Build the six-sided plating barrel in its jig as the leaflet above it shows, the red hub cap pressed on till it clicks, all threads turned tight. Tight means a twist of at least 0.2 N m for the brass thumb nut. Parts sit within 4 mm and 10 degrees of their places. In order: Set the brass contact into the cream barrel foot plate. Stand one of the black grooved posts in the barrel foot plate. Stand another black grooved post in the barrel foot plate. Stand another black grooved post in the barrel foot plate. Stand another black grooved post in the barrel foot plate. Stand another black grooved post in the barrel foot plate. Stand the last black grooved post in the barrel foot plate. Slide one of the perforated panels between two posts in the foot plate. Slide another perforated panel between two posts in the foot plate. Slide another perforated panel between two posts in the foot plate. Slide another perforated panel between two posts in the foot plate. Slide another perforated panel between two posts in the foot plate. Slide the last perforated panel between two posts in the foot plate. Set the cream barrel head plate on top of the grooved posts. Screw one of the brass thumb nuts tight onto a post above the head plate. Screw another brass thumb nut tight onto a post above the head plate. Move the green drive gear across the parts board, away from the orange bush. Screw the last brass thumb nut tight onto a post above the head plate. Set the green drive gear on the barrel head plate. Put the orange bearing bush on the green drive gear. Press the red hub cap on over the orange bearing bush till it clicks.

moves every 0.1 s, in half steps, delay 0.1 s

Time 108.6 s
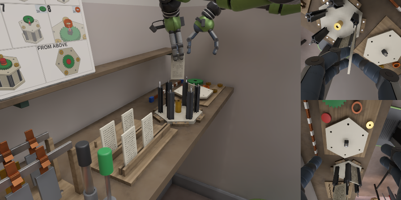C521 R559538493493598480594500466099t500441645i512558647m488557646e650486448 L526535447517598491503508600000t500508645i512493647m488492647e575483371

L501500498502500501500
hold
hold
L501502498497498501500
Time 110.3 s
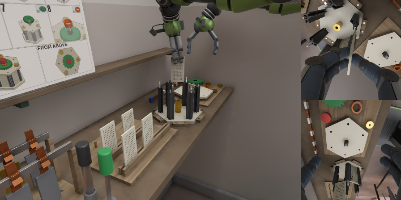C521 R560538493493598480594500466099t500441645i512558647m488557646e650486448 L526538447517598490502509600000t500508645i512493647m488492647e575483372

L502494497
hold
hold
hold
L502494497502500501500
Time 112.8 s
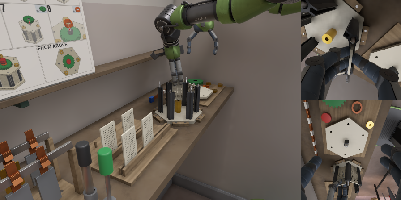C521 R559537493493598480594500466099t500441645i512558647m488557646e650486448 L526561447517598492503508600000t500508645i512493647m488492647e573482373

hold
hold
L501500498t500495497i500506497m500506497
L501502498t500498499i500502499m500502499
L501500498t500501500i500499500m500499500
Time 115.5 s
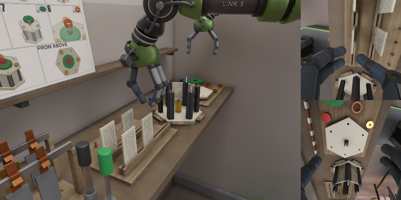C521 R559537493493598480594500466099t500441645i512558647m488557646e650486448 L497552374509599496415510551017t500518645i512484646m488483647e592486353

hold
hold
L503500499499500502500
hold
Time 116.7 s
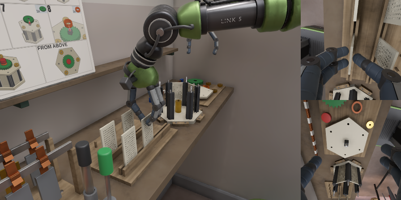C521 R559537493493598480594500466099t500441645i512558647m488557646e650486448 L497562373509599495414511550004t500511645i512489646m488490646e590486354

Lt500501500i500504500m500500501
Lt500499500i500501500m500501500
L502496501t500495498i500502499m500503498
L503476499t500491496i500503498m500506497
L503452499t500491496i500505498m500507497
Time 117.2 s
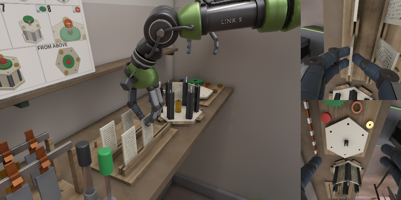C521 R559537493493598480594500466099t500441645i512558647m488557646e650486448 L497562373509599495414510550001t500509646i512491647m488491647e590486354

L503430499i500506497
L505422503499504502500
L519420526499522502500
L537422554500542500500
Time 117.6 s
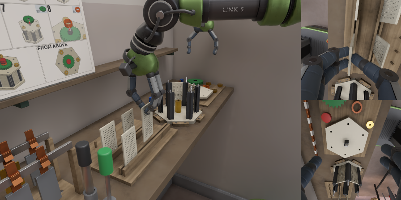C521 R559537493493598480594500466099t500441645i512558647m488557646e650486448 L497552374509599495414510550000t500508645i512491646m488492647e592486353

L559426584502560501500
L572432604503572499500
L581438616503580499500
L582442622503584499500
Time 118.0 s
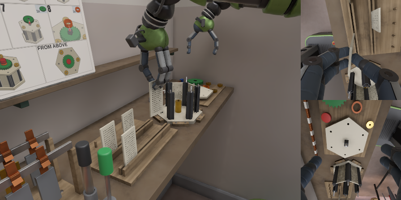C521 R559537493493598480594500466099t500441645i512558647m488557646e650486448 L505540386506600492433509574000t500508645i512491646m488492647e596486352

L585448624503586499500
L583456620503584499500
L568480599504572498500
L552506572504556498500
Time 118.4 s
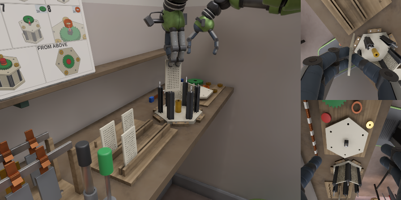C521 R559537493493598480594500466099t500441645i512558647m488557646e650486448 L519530407501600491477509597000t500508645i512491646m488492647e596486351

L530530540504534498500
L514540518
L505532503
hold
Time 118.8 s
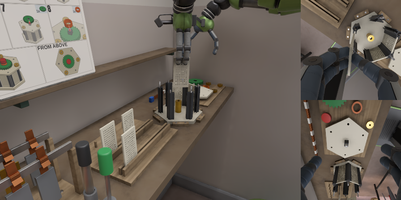C521 R559538493493598480594500466099t500441645i512558647m488557646e650486448 L525533417500600492503508600000t500508645i512491646m488492647e594486352

hold
hold
hold
L500502500498502499500
L500504500
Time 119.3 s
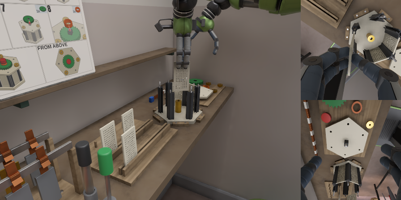C521 R559537493493598480594500466099t500441645i512558647m488557646e650486448 L525536417500600493503507600000t500508645i512491646m488492647e594486352

L500508500497502501500
L500510500
L501512498
L501510498
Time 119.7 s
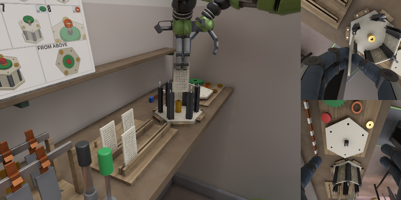C521 R559537493493598480594500466099t500441645i512558647m488557646e650486448 L525537417500600491504509600000t500508645i512491646m488492647e593486352

hold
L503502499
hold
hold
L501528498
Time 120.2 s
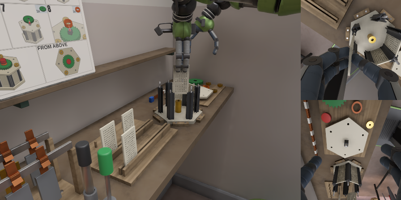C521 R559537493493598480594500466099t500441645i512558647m488557646e650486448 L525538417500600491504509600000t500508645i512491646m488492647e593486352

L501556498
L501578498
L500582500
L501584498
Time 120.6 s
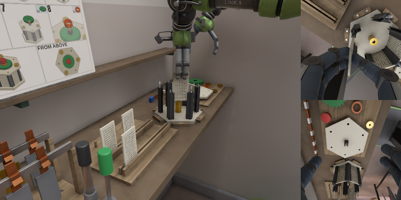C521 R559537493493598480594500466099t500441645i512558647m488557646e650486448 L525548417500600491504509600000t500508645i512491646m488492647e593486352

L501580498
L501560498
L503536499
L503514499
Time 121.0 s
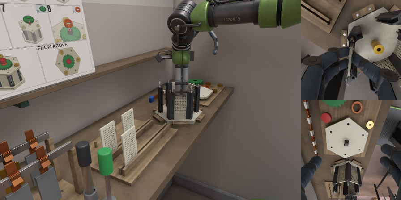C521 R559537493493598480594500466099t500441645i512558647m488557646e650486448 L525560417500600491504509600000t500508645i512491646m488492647e592486353

hold
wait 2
L501500498t500496499i500503499m500503499
L501502498t500501500i500501500m500501500
L501500498t500502500i500498500m500498500
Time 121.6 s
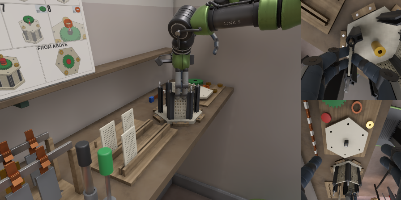C521 R559537493493598480594500466099t500441645i512558647m488557646e650486448 L525562417500600491504509600000t500508645i512491646m488492647e592486353

Lt500503500i500497500m500497500
L501498498t500503500i500496500m500496500
L501492498t500507500i500493500m500493500
L501470498i500495500
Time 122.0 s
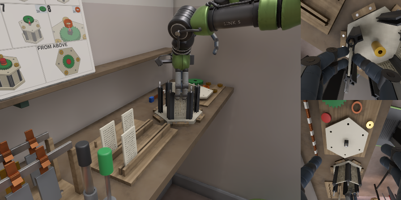C521 R559538493493598480594500466099t500441645i512558647m488557646e650486448 L525562417500600491504509600006t500512645i512488646m488488647e592486353

L501446498500498500500t500505500
L493430493502490501500
L479430480501476503500
L447444453498454503500
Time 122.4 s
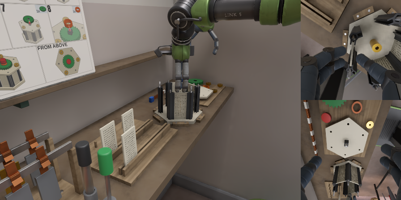C521 R559537493493598480594500466099t500441645i512558647m488557646e650486448 L524553416500600492501508600017t500518645i512484646m488483647e593486352

L416462427497432505500i500499500
L392478409497420505500
L383488401497416505500
L379496399494418506500
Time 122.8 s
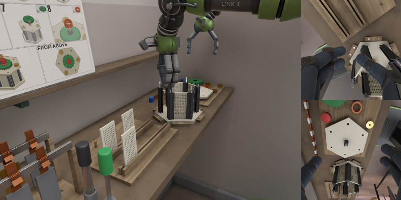C521 R560537493493598480594500466099t500441645i512558647m488557646e650486448 L510547404501600491463509592017t500518645i512483646m488483647e593486353

L379502399494420506500
L388516404492424505500
L404530416492430505500
L436542444493450503500
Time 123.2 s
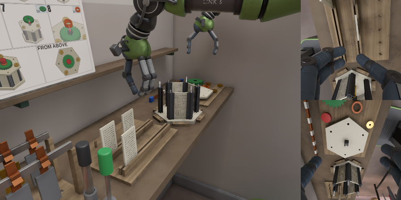C521 R559537493493598480594500466099t500441645i512558647m488557646e650486448 L487549385505599489421511560017t500518645i512483646m488483647e581486356

L467546470495472504500
L490534489
L499516497499496502500
hold
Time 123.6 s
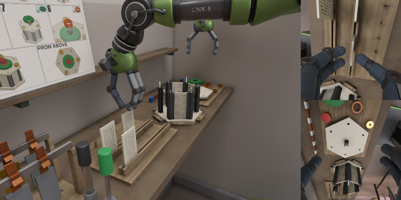C521 R559537493493598480594500466099t500441645i512558647m488557646e650486448 L483555381505599487414511550017t500518645i512483646m488483647e578485357

hold
hold
L500518500499500502500t500496500i500503500m500505500
L501536498t500495500i500504500
L503542499t500495500i500504500m500506500
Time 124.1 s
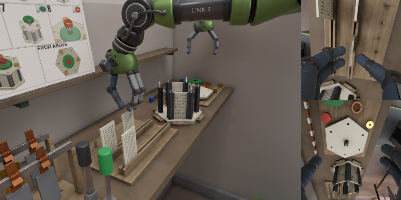C521 R559537493493598480594500466099t500441645i512558647m488557646e650486448 L483556382505599487414511549016t500517645i512483646m488484647e578485357

L503532499t500495500i500504500m500506500
L503516499t500495500i500504500m500506500
Lt500495500i500504500m500506500
Lt500495500i500504500m500505499
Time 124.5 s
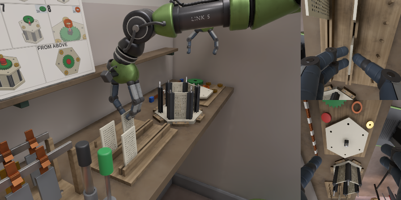C521 R559537493493598480594500466099t500441645i512558647m488557646e650486448 L483562382505599487414511549004t500511646i512488646m488491647e577485357

Lt500501500i500504500m500501499
Lt500501499i500505500
L503496499t500496498i500501499m500504498
L503476499t500491497i500501499m500506498
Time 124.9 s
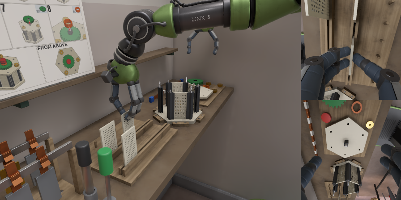C521 R559537493493598480594500466099t500441645i512558647m488557646e650486448 L483562381505599487414511549001t500511646i512492647m488492647e577485357

L503452499t500488496i500503498m500508497
L500432500500502500500i500506497m500509497
L503424502500510500500t500491496
L516422519502540501500i500507497
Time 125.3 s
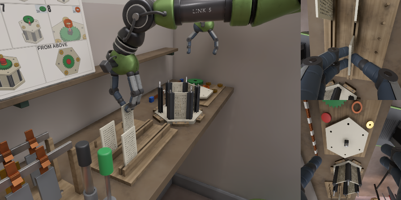C521 R559537493493598480594500466099t500441645i512558647m488557646e650486448 L483554382504599487414510550000t500507645i512491646m488492647e578485357

L533426542502574501500
L549434568502604501500
L560440585502620501500
L568446594503626499500
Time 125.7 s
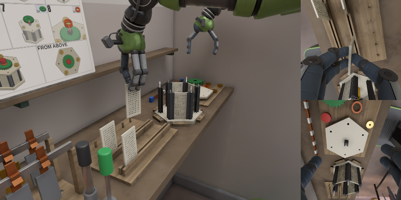C521 R559537493493598480594500466099t500441645i512558647m488557646e650486448 L490541391496599487452510587000t500508645i512491646m488492647e582486356

L571450598503628499500
L572454599503628499500
L571456598503628499500
L569460597502630497500
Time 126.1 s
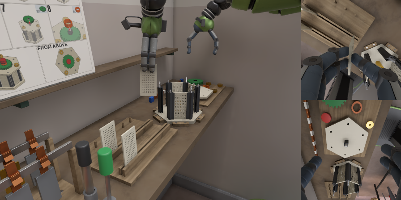C521 R559537493493598480594500466099t500441645i512558647m488557646e650486448 L500533407489599493517509598000t500508645i512491646m488492647e582486357

L565468592502626497500
L554490576500612496500
L541514556500592496500
L523534531499560497500
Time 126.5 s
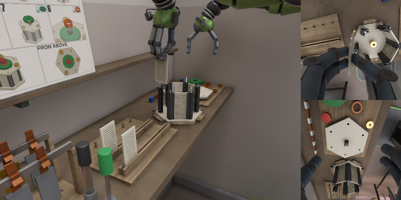C521 R559537493493598480594500466099t500441645i512558647m488557646e650486448 L510529422488599502578509562000t500508645i512491646m488492647e577484363

L513540513
L506530501
hold
hold
